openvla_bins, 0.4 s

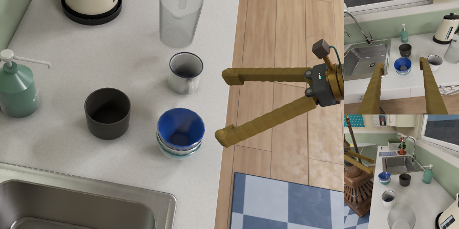R 113 -17 978, -86 19 48, 15 -80 58, 140. Camera 1886, 9 -58 -81

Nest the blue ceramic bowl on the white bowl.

134 125 123 128 128 128 254
